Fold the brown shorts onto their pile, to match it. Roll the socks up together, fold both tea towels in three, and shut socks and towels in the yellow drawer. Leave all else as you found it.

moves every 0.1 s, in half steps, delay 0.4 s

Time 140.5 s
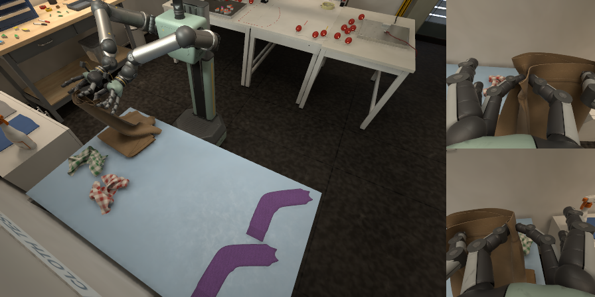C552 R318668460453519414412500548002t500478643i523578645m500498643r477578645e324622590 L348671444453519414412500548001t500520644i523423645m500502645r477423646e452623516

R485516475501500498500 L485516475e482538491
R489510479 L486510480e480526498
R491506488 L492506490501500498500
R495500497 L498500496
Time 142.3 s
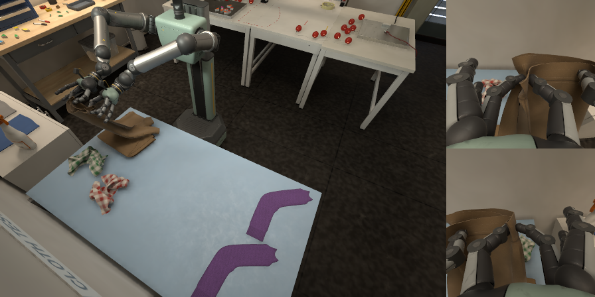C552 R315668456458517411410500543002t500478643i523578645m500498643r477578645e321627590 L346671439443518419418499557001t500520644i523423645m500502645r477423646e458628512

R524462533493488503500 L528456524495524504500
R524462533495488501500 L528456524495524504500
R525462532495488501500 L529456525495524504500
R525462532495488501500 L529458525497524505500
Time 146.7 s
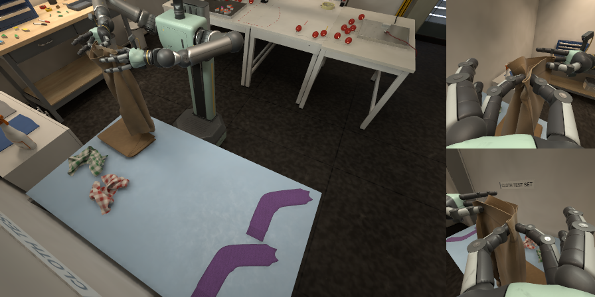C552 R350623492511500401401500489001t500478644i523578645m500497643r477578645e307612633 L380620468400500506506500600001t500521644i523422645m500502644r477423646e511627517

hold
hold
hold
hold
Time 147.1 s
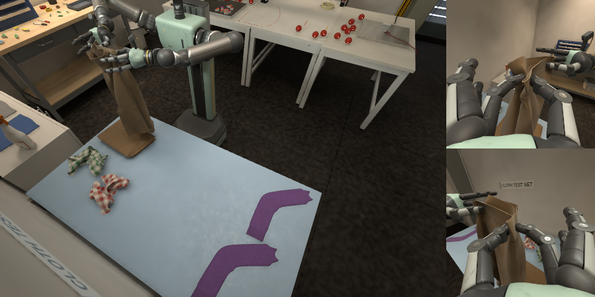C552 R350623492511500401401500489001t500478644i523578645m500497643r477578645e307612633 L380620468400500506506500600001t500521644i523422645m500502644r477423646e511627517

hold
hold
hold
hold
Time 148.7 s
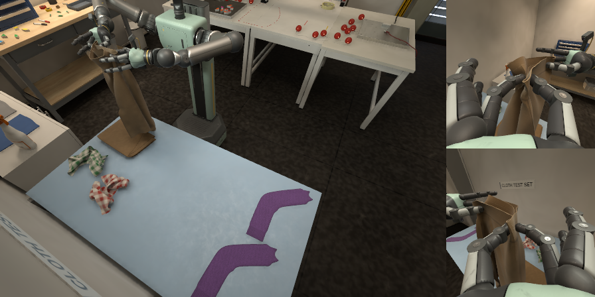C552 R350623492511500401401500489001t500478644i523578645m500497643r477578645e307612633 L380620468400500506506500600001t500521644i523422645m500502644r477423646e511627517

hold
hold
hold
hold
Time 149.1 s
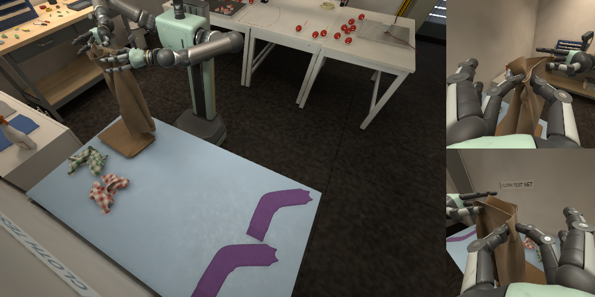C552 R350623492511500401401500489001t500478644i523578645m500497643r477578645e307612633 L380620468400500506506500600001t500521644i523422645m500502644r477423646e511627517

hold
hold
hold
hold
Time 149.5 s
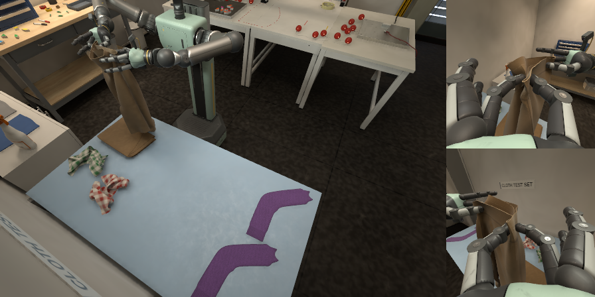C552 R350623492511500401401500489001t500478644i523578645m500497643r477578645e307612633 L380620468400500506506500600001t500521644i523422645m500502644r477423646e511627517

hold
hold
hold
hold
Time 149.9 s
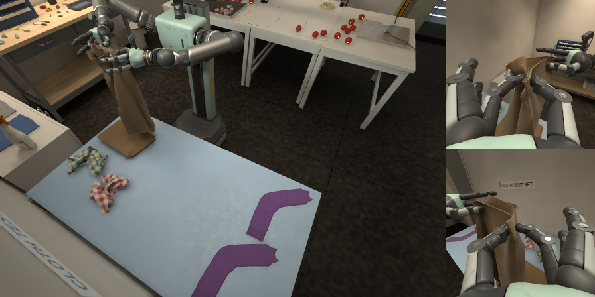C552 R350623492511500401401500489001t500478644i523578645m500497643r477578645e307612633 L380620468400500506506500600001t500521644i523422645m500502644r477423646e511627517

hold
hold
hold
hold
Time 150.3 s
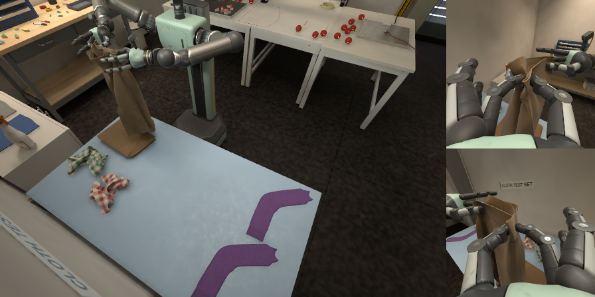C552 R350623492511500401401500489001t500478644i523578645m500497643r477578645e307612633 L380620468400500506506500600001t500521644i523422645m500502644r477423646e511627517

hold
hold
hold
hold
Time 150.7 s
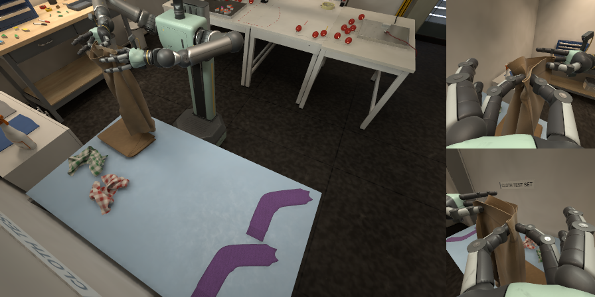C552 R350623492511500401401500489001t500478644i523578645m500497643r477578645e307612633 L380620468400500506506500600001t500521644i523422645m500502644r477423646e511627517

hold
hold
R502494504 L502496504500498500500
R502488504 L501498505500496500500
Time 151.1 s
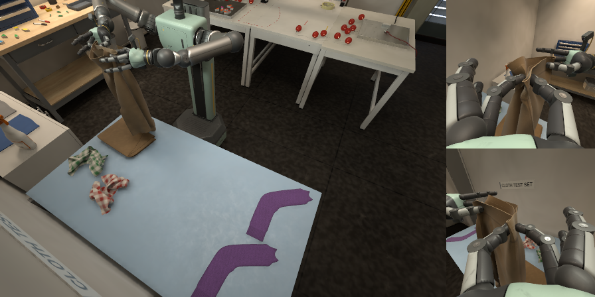C552 R350623492511500401401500489001t500478644i523578645m500497643r477578645e307612633 L380620468400500506506500600001t500521644i523422645m500502644r477423646e511627517

R504484505 L503498507500492500500
R507480504 L504500505500490500500
R507478504 L505500508500488500500
R505480503 L506500506500488500500
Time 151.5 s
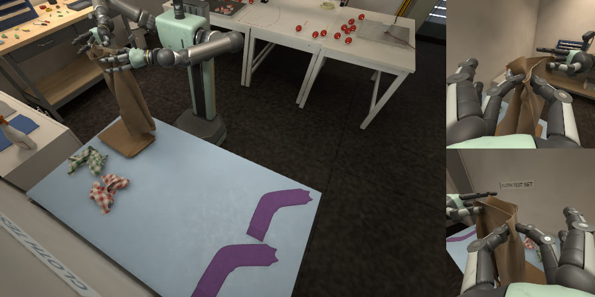C552 R350622492511500401401500489001t500478644i523578645m500497643r477578645e307612633 L380620468400500504504500600001t500521644i523422645m500502644r477423646e512627517

R506482501 L504500505500490500500
R506482501 L504502505500490500500
R506480501e510488499 L504502505500488500500
R505480503 L503498507500488500500
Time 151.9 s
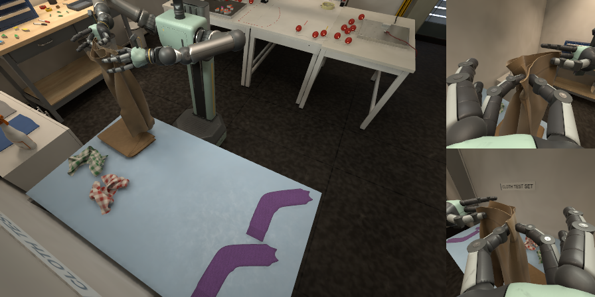C552 R351618493511500401401500489001t500478644i523578645m500497643r477578645e308610633 L381621469400500496496500600001t500521644i523422645m500502645r477423646e516626519

R504478505499500502500 L505500508500488500500
R504480505 L505500508500490500500
R503484502 L502500504500492500500e504506498
R503488502 L501500503500494500500e500508496
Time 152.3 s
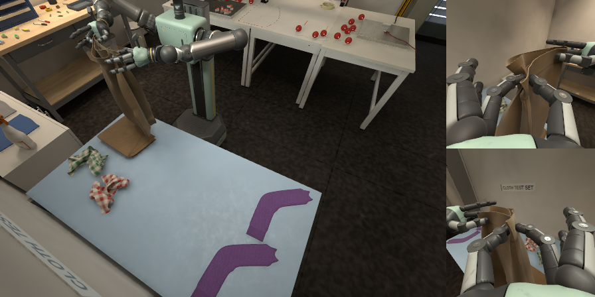C552 R353615492511500401401500489001t500478644i523578645m500497643r477578645e310608633 L382622469401500488488500599001t500521644i523422645m500502645r477423646e518626521

Le499506497
hold
hold
hold
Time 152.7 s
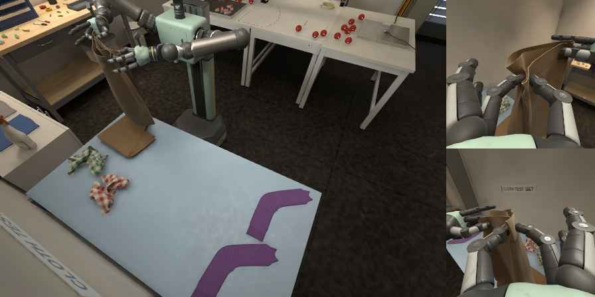C552 R353612492511500401401500489001t500478644i523578645m500497643r477578645e311607633 L383622469402500481481500598001t500521644i523422645m500502645r477423646e520627521

hold
hold
hold
hold
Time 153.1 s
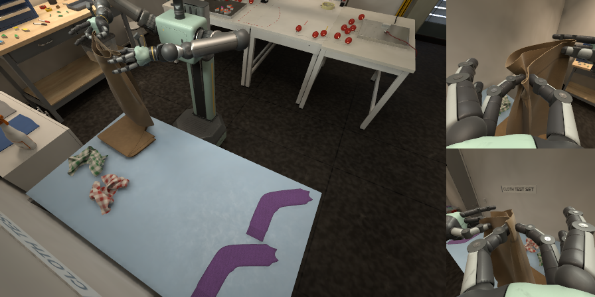C552 R353612492511500401401499489001t500478644i523578645m500497643r477578645e311607633 L383622469402500481481500598001t500521644i523422645m500502645r477423646e520627521

hold
hold
hold
hold
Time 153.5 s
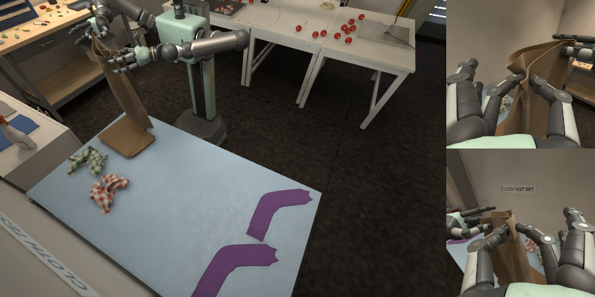C552 R353612492511500401401499489001t500478644i523578645m500497643r477578645e311607633 L383622469402500481481500598001t500521644i523422645m500502645r477423646e520627521

hold
hold
hold
hold
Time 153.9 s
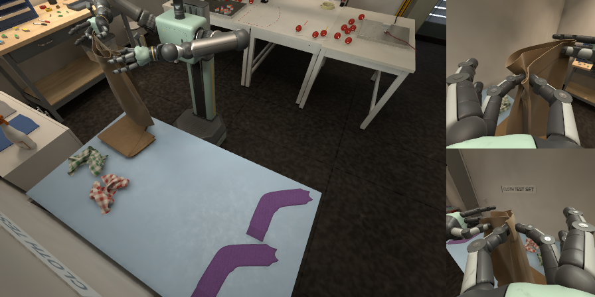C552 R353612492511500401401499489001t500478644i523578645m500497643r477578645e311607633 L383622469402500481481500598001t500521644i523422645m500502645r477423646e520627521

hold
hold
hold
hold
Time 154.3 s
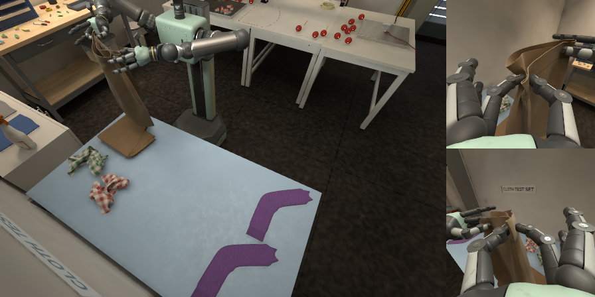C552 R353612492511500401401499489001t500478644i523578645m500497643r477578645e311607633 L383622469402500481481500598001t500521644i523422645m500502645r477423646e520627521

hold
hold
hold
hold
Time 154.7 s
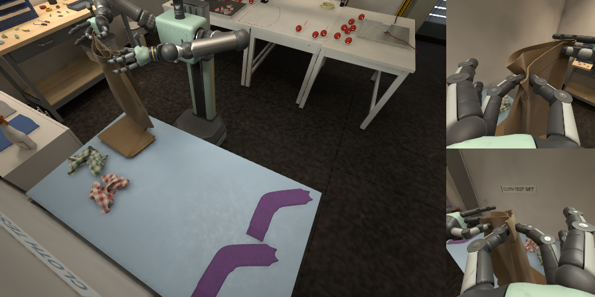C552 R353612492511500401401499489001t500478644i523578645m500497643r477578645e311607633 L383622469402500481481500598001t500521644i523422645m500502645r477423646e520627521

hold
hold
hold
hold
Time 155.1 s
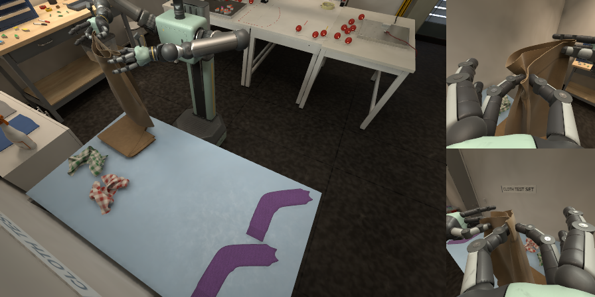C552 R353612492511500401401499489001t500478644i523578645m500497643r477578645e311607633 L383622469402500481481500598001t500521644i523422645m500502645r477423646e520627521

hold
hold
hold
hold
